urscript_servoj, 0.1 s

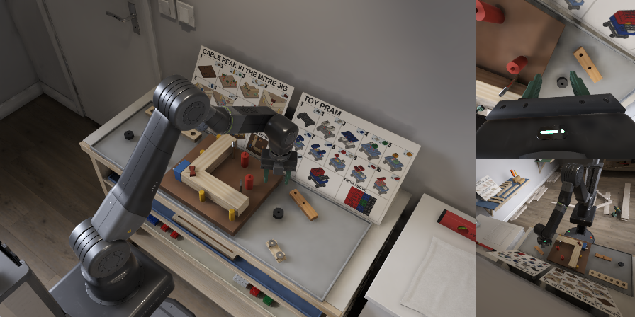R joints 13 49 72 0 59 -44, 606 -193 117, -1 1 -100, 51 -86 -1, 56. Torso joints 470. Base. Camera -173 -611 1226, 53 39 -75, 59 -80 0
servoj([0.2286, 0.8582, 1.2517, 0.0062, 1.0377, -0.7722])
rq_move(124)
set_torso([0.470])
set_base([0.000, 0.000, 0.0000])

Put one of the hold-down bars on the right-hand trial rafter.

servoj([0.2711, 0.9095, 1.1891, -0.0011, 1.0438, -1.0029])
